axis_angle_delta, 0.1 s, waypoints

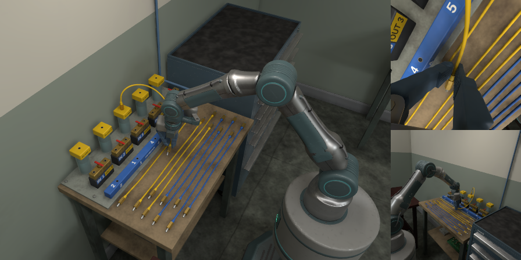R 658 34 31, 12 -12 -99, -95 -29 -8, 8. Base. Camera 175 866 1051, 30 -65 -70, -90 -44 3

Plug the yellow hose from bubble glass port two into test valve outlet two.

position: 0.1 -0.3 1.6; rotation: 0.51 -0.77 0.38 0.4; gripper: 0.0
base: 0.0 0.0 0.0
